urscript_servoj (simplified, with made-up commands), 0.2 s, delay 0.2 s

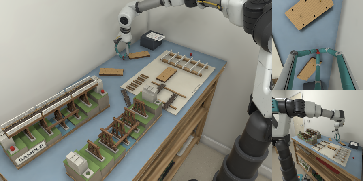R joints 70 76 -96 52 -88 58 -129, 464 -745 34, 7 -20 -98, 30 -93 21, 10, tips 0 -10 199, 10 6 201, -10 7 201. Torso joints 484. Base. Camera 500 481 817, -7 -75 -66, -100 9 0
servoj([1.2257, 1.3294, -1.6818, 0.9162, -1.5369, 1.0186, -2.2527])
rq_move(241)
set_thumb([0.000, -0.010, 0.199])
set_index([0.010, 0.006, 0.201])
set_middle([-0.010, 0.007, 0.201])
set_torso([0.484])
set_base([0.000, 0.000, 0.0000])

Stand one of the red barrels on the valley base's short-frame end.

servoj([1.3114, 1.4799, -1.6499, 1.3303, -1.7215, 1.1290, -2.0165])
rq_move(255)
set_thumb([0.000, -0.006, 0.198])
set_index([0.000, 0.003, 0.197])
set_middle([0.001, 0.004, 0.198])
set_base([0.000, 0.000, 0.0005])
